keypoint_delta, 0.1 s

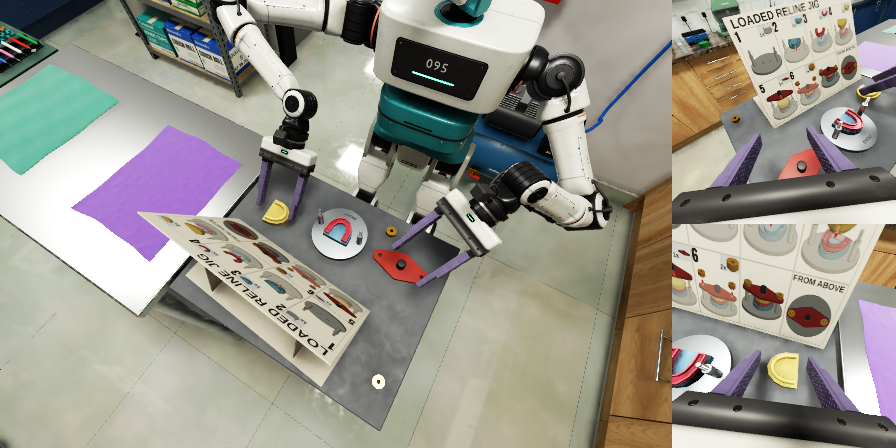R -154 686 394, -29 77 -57, -89 0 45, 84. L 156 614 217, -70 62 -36, -46 0 89, 82. Base. Camera 736, 0 89 45, 100 0 0

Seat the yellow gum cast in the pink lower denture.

R500503500 L500500500 B500500500
